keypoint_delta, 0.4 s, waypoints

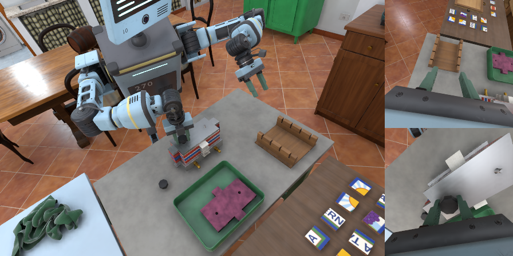R -138 677 559, 1 100 0, 96 -1 29, 38. L 203 584 708, 39 76 -51, -79 0 -61, 52. Base. Camera 810, -11 73 67, 99 14 0

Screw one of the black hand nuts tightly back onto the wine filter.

R500500500512500540484500459 L499500500 B500500500
